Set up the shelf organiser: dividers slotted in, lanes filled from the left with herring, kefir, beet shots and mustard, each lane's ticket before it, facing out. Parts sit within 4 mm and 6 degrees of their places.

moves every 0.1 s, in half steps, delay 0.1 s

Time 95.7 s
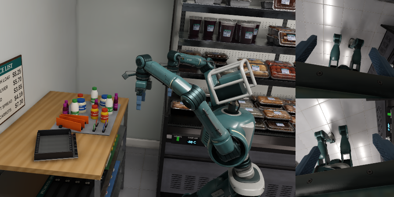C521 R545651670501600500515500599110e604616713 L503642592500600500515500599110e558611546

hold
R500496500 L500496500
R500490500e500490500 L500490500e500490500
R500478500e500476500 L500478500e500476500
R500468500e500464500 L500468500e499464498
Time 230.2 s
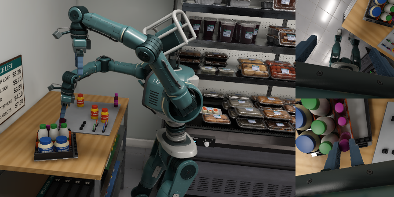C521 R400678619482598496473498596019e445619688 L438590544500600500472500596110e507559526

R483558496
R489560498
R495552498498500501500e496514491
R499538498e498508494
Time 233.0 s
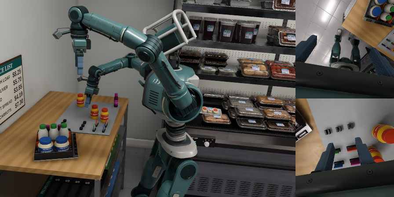C521 R425683679481598503509499600043e484621730 L438590544500600500472500596110e507559526

R545502603500526500500
R545502603500526500500e598504521
R546500600500526500500e595508513 Le500500500
R546500600499526498500e588506507
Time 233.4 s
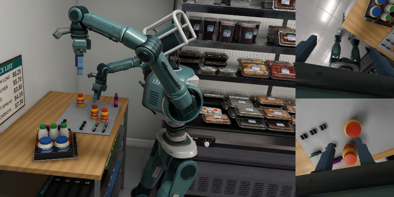C521 R435683700482598506527499596043e505621736 L438590544500600500472500596110e507560526

R546500600500526500500e584502501
R547502602502524499500e580502498
R547500602502522499500e574504493
R547500602502520499500
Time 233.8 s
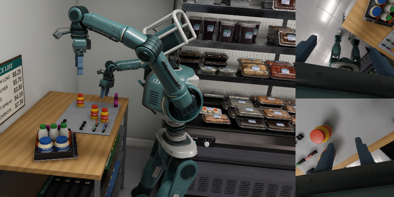C521 R444683720484598509544499590043e523622737 L438590544500600500472500596110e507559526

R547500602500518500500
R544500601500516500500
R544500601500514500500e541504489
R543500597502512499500e533508490
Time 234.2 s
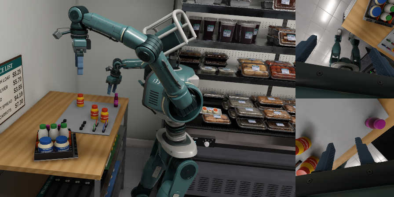C521 R454683742485598511555499584043e536621735 L438590544500600500472500596110e507559526

R540500583
R530500563
R515500535
R505500513
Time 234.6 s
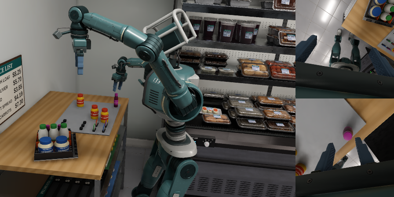C521 R462683757486598512558499581043e542622733 L438590544500600500472500596110e507558526

R501500502
R500500500500502500500
R500500500
hold
R498504501
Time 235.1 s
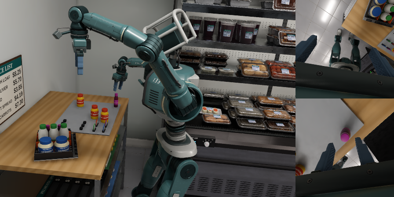C521 R462683758486598512559499581043e542622733 L438590544500600500472500596110e507558526

R495522504
R492540507
R492548507e489510504
R494544502500498500472e491514504 Le499506503
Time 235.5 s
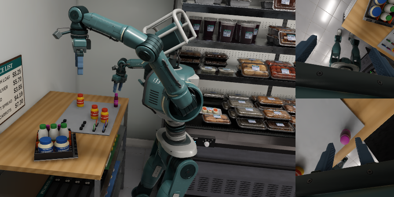C521 R461689759486598512559499581043e540623734 L438590544500600500472500596110e507559526

R500530500
R500512500
hold
hold
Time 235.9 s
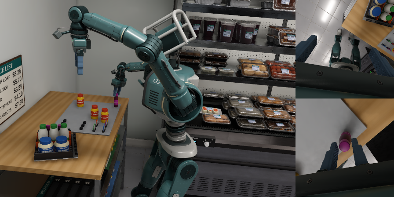C521 R461694759486598512558499581025e539624734 L438590544500600500472500596110e507559526

hold
hold
R500500500500500500494
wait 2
R496480489
R490458474
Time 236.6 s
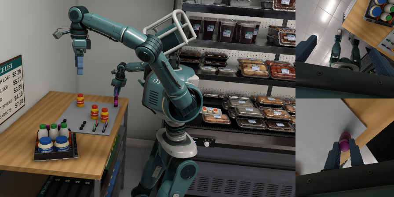C521 R461694759486598512558499581019e539624734 L438590544500600500472500596110e507559526

R480448446
R470450421500496500500e491492504
R465454406500492500500e479498506
R463458401500488500500e473500508
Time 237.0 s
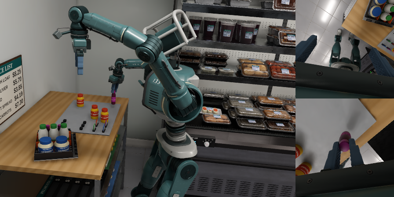C521 R456683747485598512557498582019e539622734 L438590544500600500472500596110e507559526

R462460399500486500500e463498510
R462460399498484501500e452500509
R461460402498484501500e444496510
R461464402500482500500e433498508
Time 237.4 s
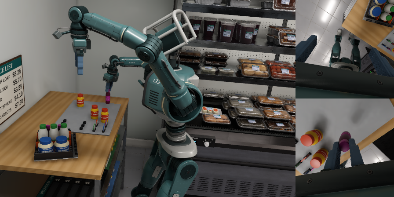C521 R448675726484598510548499588019e531622736 L438590544500600500472500596110e507559526

R462468399500480500500e426498507
R461472397500480500500e420498502
R461486395497478499500e411496497
R460498393497476499500e407496492
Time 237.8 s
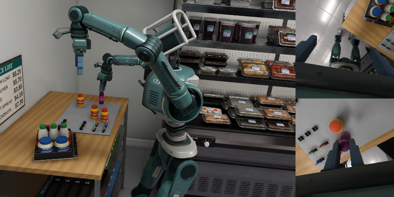C521 R439669705483598508536498593019e516621737 L438590544500600500472500596110e507559526

R460508393500476500500
R460510393501476502500
R460512393498478501500
R461512395498478501500
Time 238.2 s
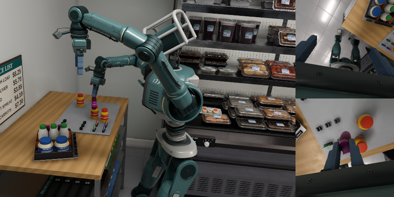C521 R431670683482598505519498598019e496620734 L438590544500600500472500596110e507559526

R461512395500478500500
R460512393500478500500
R460512393498480501500
R460512393498482501500
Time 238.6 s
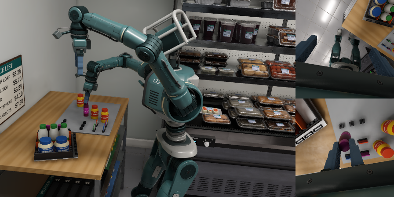C521 R423673661482598502503498600019e475620725 L438590544500600500472500596110e507559526

R459512396498482501500e417500427
R459512396500484500500e425498419
R461512395501486502500e430498415
R464512398501490502500
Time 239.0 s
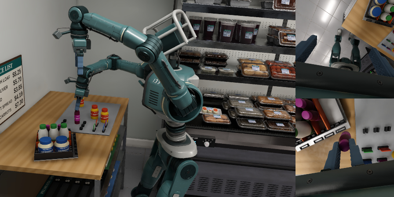C521 R413676636482598500490498600019e454620705 L438590544500600500472500596110e507559526

R467510412498494501500
R475508433498498501500
R486504463
R495500487
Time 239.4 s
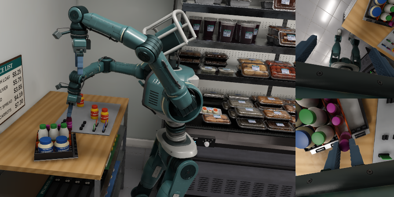C521 R408678622482598499488499599019e447621693 L438590544500600500472500596110e507559526

hold
hold
hold
hold
R501500502
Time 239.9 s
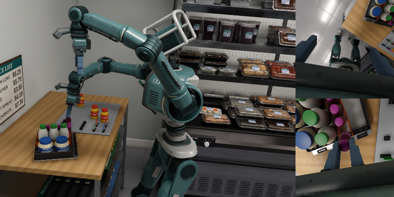C521 R408678621481598499488499599019e446621692 L438590544500600500472500596110e507559526

hold
hold
hold
R490520497
R483542494
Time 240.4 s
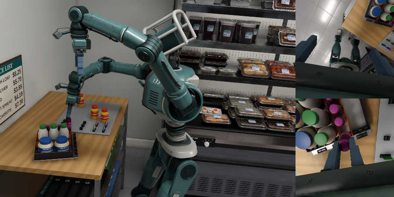C521 R408678622481598499488499599019e446621692 L438590544500600500472500596110e507559526

R483560494502500499500
R488562496
R495554498
R500538500
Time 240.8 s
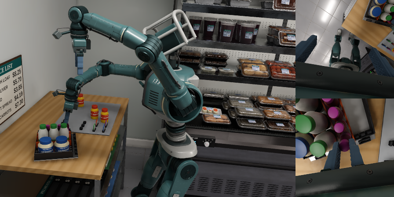C521 R405689621482598500488498599019e445626689 L438590544500600500472500596110e507559526

R500522500
R500510500500500500510
R499504498500500500509
hold
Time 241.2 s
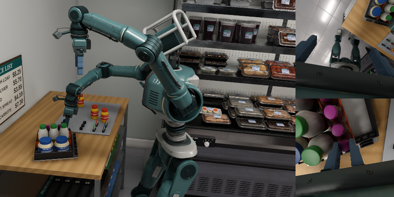C521 R404694621481598500488498599023e445628689 L438590544500600500472500596110e507559526

R500500500
hold
hold
R501470504
R507446512500500500531
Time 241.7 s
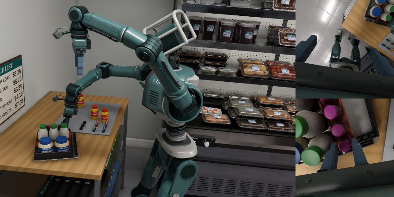C521 R405693621482598500488498599028e445628689 L438590544500600500472500596110e507559526

R519444529
R532464552
R545484575
R553496589
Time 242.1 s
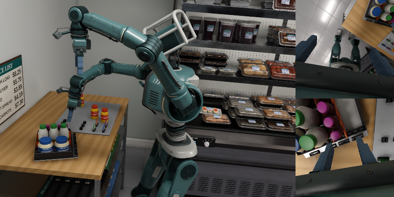C521 R411684630481598500488498599057e450624700 L438590544500600500472500596110e507559526

R560504597
R562504596
R560506597
R560506597
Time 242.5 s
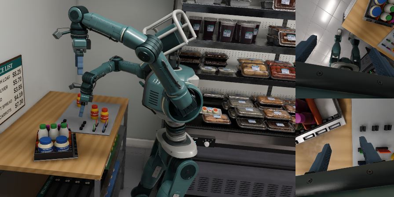C521 R422684648481598499488499599059e461623714 L438590544500600500472500596110e507559526

R560506597
R559504595
R560504597
R560506597499500498500
